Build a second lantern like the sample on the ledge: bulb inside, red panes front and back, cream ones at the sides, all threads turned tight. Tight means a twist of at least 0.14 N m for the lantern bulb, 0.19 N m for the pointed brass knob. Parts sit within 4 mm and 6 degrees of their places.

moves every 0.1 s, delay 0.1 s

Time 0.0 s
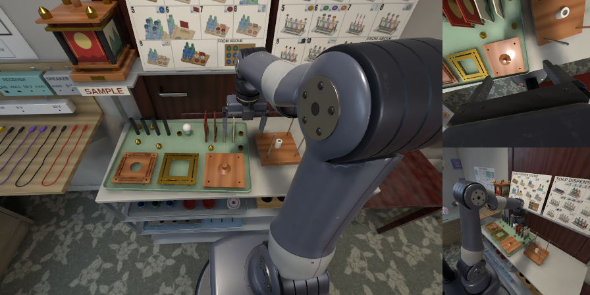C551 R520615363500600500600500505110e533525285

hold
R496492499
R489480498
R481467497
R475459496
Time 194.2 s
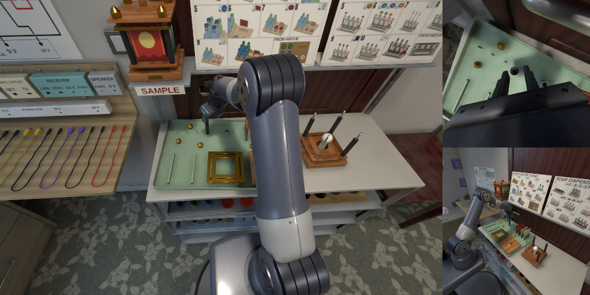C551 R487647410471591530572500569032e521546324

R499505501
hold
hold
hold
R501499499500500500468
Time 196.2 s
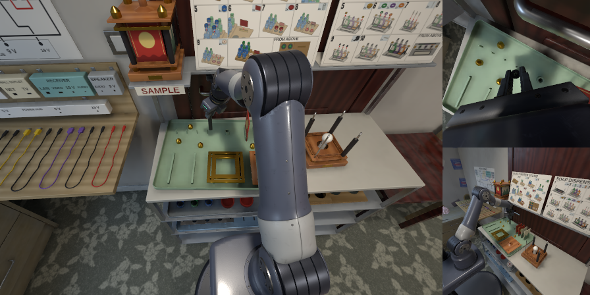C551 R494638407474593527572500569017e526541318

R549481479493500493500
R550482479493500493500
R549482479495500495500
R549482479496500496500
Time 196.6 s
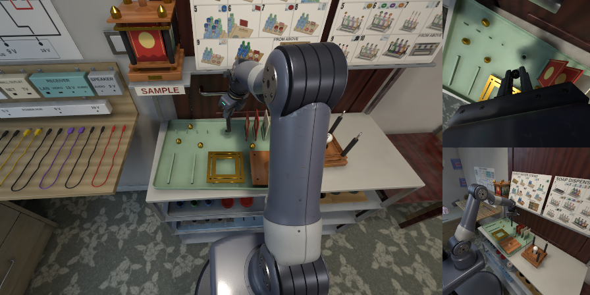C551 R514631398482597519572500570017e533535311

R549481479497500497500
R549482480
R548481480500500500500
R547481481501500502500
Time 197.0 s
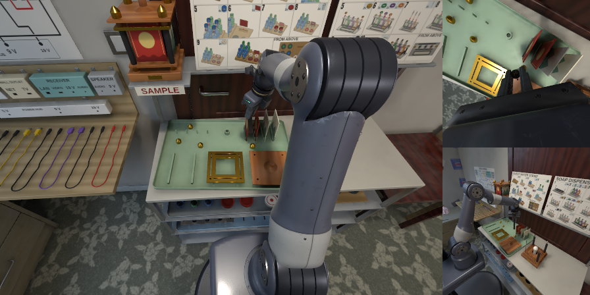C551 R535623389485598516572500570017e540530302

R546481481502500503500
R547481481503500503500
R547481482504500503500
R546481482504500503500
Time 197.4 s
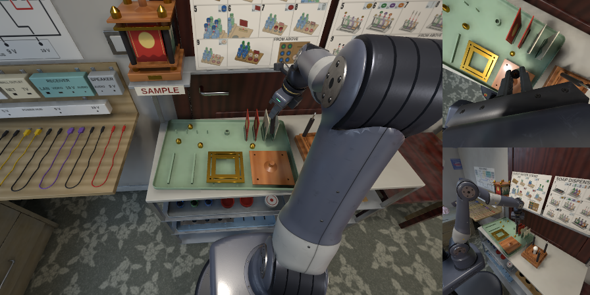C551 R555615381480596520572500570017e546527293

R546482481503500503500
R547481481503500503500
R546481482503500503500
R546481483503500503500
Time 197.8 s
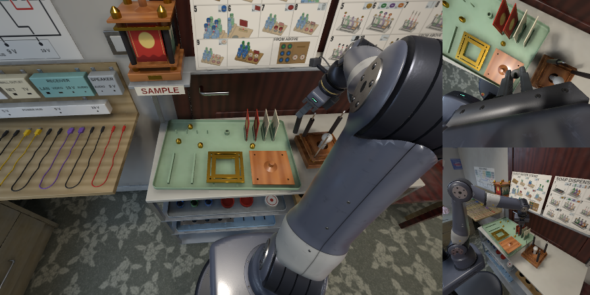C551 R575607373475594525572500570017e551526287

R546482482503500503500
R544484483503500503500
R533492487502500502500
R521501492501500501500
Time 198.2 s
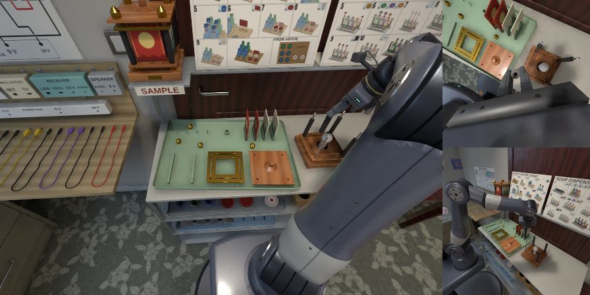C551 R594599366471591530572500570017e557527287

R509504496501500500500
hold
R500499500
R500499500
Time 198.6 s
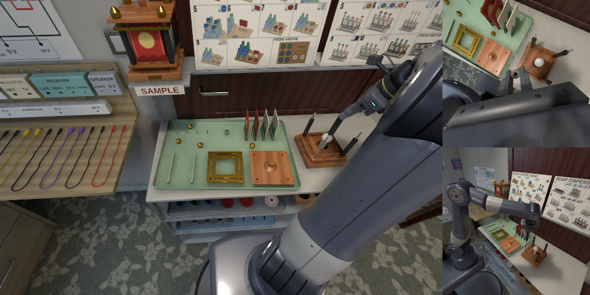C551 R598600364471591530572500570017e558527287

hold
hold
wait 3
R499503500
R498507500
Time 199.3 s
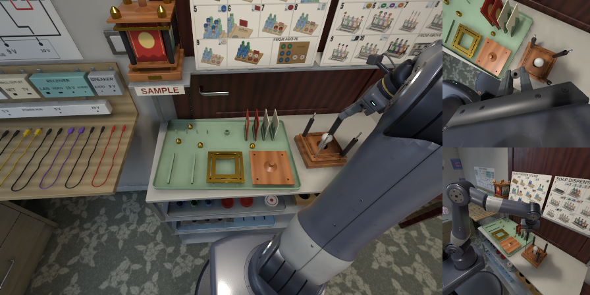C551 R598601364471591530572500570017e558527287

R499508500
R499507499
R500504499
hold
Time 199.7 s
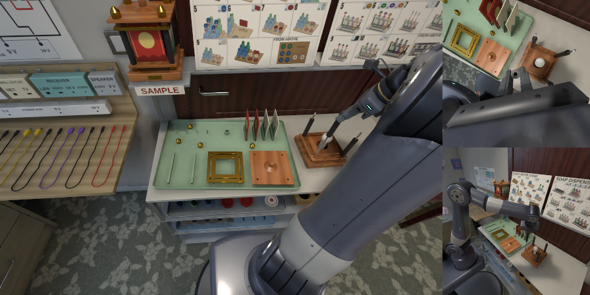C551 R597604364471591531572500570017e559528287

hold
hold
hold
R499500500
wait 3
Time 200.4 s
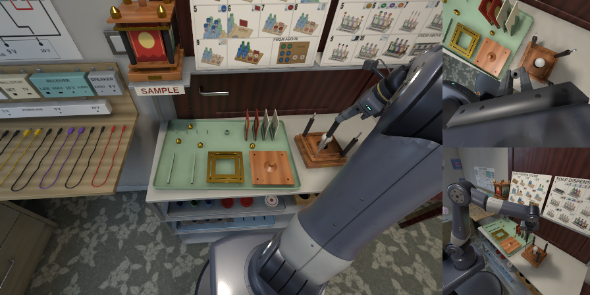C551 R597604364471591530572500570017e559528287

R500510499
R500522499
R500529499
R500530499
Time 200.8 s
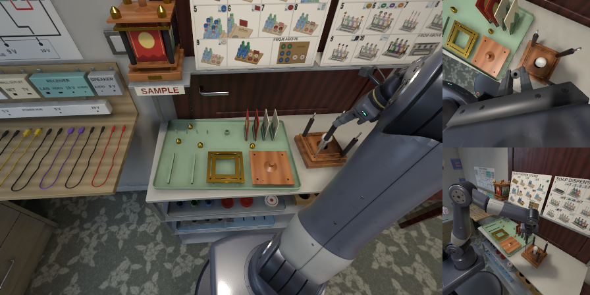C551 R597612364471591530572500570017e560529289

R500532500
R500532500
R500532499
R501531499
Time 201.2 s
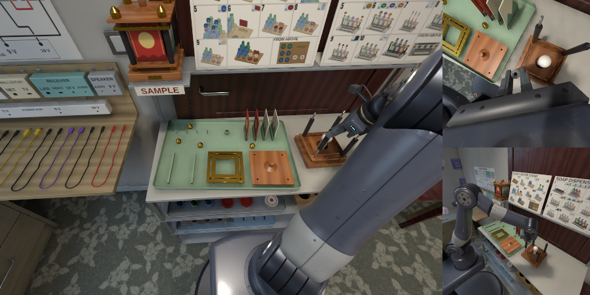C551 R597626364471591530572500570017e564531293

R501527499
R501520499500500500500
R501514499
R501511499
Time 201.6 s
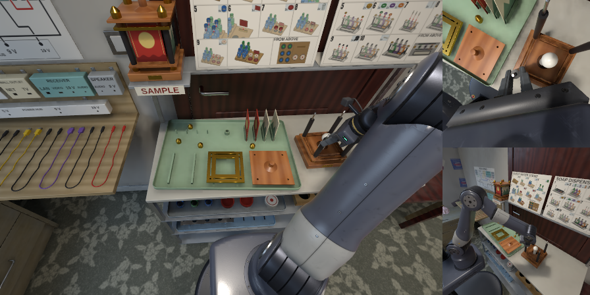C551 R597635364470591530571500570017e567533296

hold
R501501499
hold
hold
R501500499500500500511
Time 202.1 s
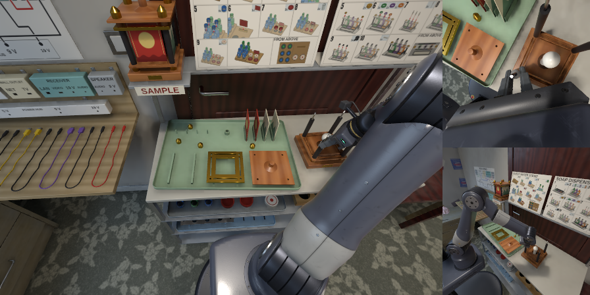C551 R597637364470591530571500570017e568534297

hold
R500499499
hold
hold
hold
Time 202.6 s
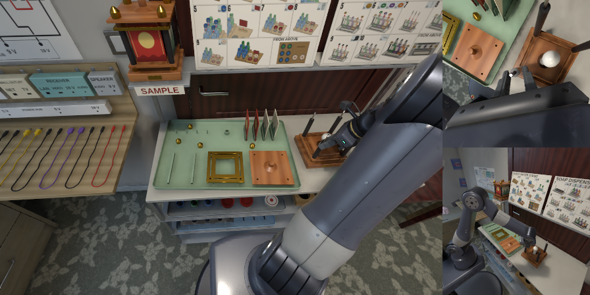C551 R597637364470591530571500570028e568534297

hold
hold
R499499500
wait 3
R500490495500500500522
R500482489
R501482478
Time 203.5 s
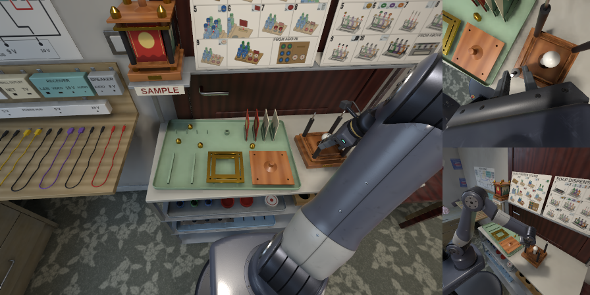C551 R597634363470591530571500570037e566532294

R499488471500501500500
R486497474498504498500
R470506482496509496500
R458513489494512496500
